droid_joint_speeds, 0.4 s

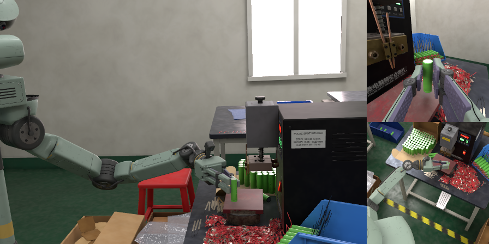R joints -10 50 66 92 -108 -44 -124, 624 -525 106, -23 -97 -9, -97 23 0, 17. Torso joints 584. Camera -159 -1353 529, 59 78 -21, 79 -61 -6

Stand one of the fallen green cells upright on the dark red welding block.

[0.01, -0.04, -0.01, -0.04, -0.02, -0.04, 0.08, 1.00, 0.000]
